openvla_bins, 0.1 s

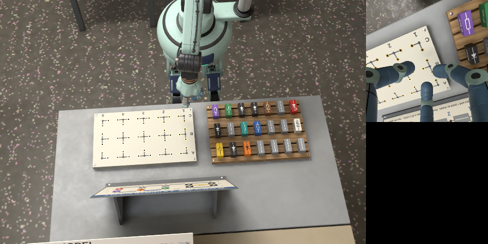R 23 -87 1758, 0 46 89, 66 66 -35, 26, tips 0 -28 145, 16 9 143, -16 9 143. Base. Camera 2478, -1 -46 -89

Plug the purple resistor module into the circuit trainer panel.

136 127 133 128 135 140 24 128 128 128 130 129 129 126 129 129 128 128 128
